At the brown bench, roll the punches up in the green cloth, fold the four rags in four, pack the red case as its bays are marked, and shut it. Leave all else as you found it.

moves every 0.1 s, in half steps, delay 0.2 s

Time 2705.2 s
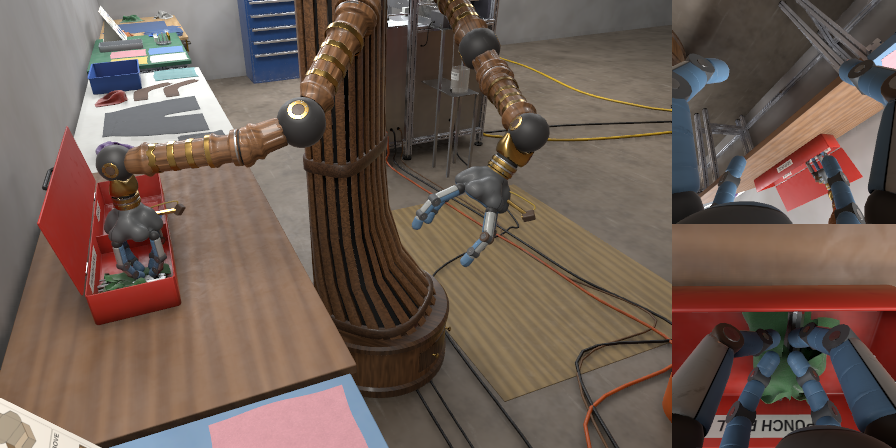C531 R376675501500600500458500409020t500480679i520500679m500520679r480500679e478589515 L558651490443581485529502404159t500589679i590500679m500410679r410500679e594571603

R501484496
R501482496t500499500i501500500m500501499r499500500
R501478496e500486489
R500476494502500501500t500497500i502500500m500502500r498500501
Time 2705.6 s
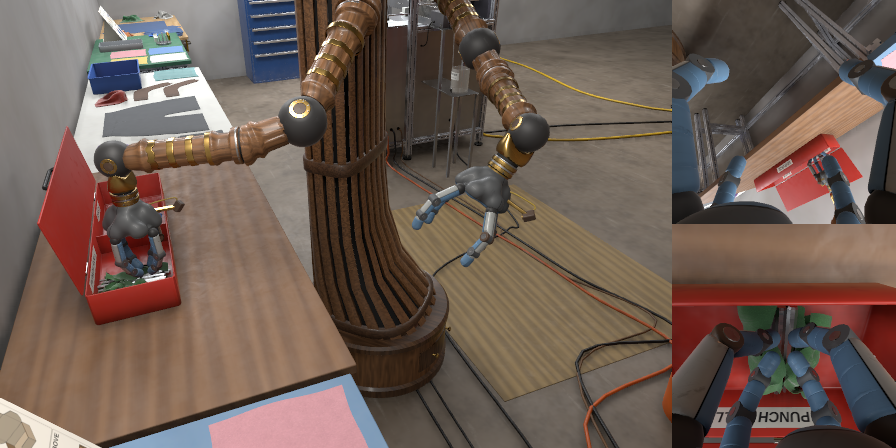C531 R376672500500600500458500409020t500480679i520500679m500520679r480500678e479588514 L558651490443581485529502404159t500589679i590500679m500410679r410500679e594571603

R501474492t500498500
R500474494502500501500t500497500i503500500m500503500r497500500
R500474496502500501500i502500500
R500474496502500501500t500498500i503500500m500503500r497500500
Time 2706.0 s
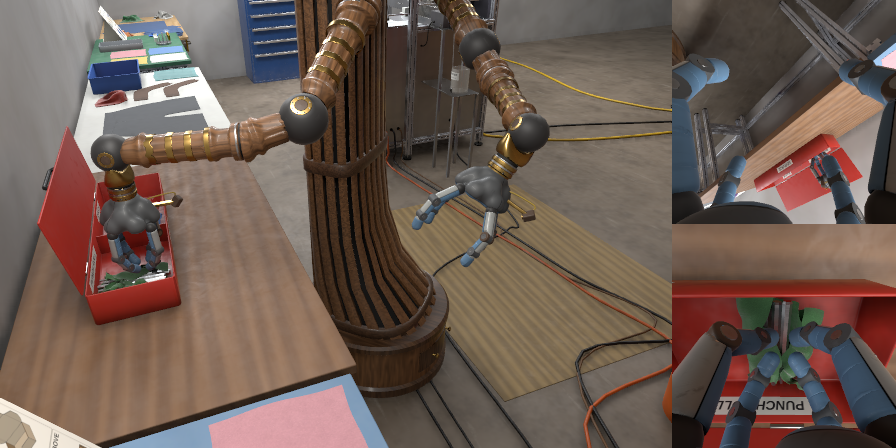C531 R377667498500600501458501409024t500478679i522500679m500522679r478500679e479585512 L558651490443581485529502404159t500589679i590500679m500410679r410500679e595572603

R500474494502500501500
R502476490504500501500t500496500i504500500m500504500r495500500
R503480486503500503500r496500500
R504482484504500506500t500495500i505500500m500505500r495500500
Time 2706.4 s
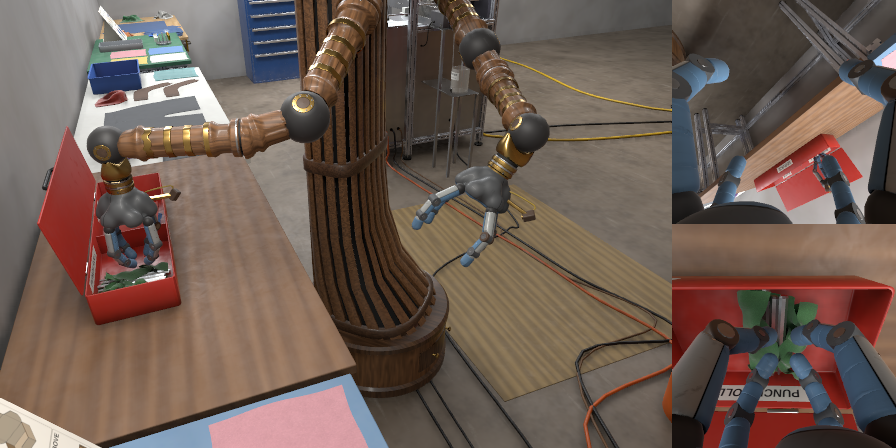C531 R377662496499600503458502409030t500475679i525500679m500525679r476500679e480584510 L558651490443581485529502404159t500589679i590500679m500410679r410500679e595572603

R506482485504500506500t500496500i505500500m500505500r496500500
R504482484504500506500t500495500i505500500m500505500r495500500
R503482486504498506500t500495500i505500500m500505500r495500500
R504482484504498506500t500495500i505500500m500505500r495500500
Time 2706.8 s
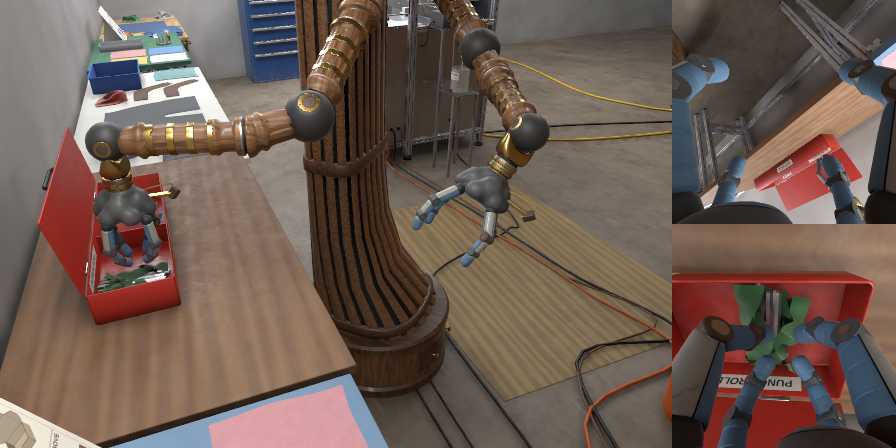C531 R377658493495600506458503409040t500470679i529500679m500529678r470500679e483583509 L558651490443581485529502404159t500589679i590500679m500410679r410500679e595572603

R504482484504500506500t500495500i506500500m500506500r494500500
R504482484504500506500t500496500i505500500m500505500r495500500
R504482484504500506500t500495500i506500500m500506500r494500500
R504482484504500506500t500495500i505500500m500505500r495500500e504488489
